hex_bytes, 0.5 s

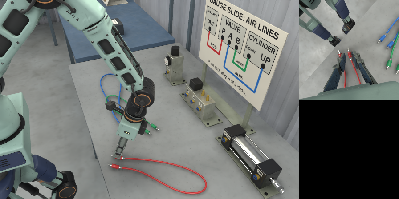R -108 705 574, -31 95 5, 19 1 98, 27. Base. Camera 760, 0 64 77, 100 0 0

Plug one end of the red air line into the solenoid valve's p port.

79A7FA9507EE8097F4CDC800800800
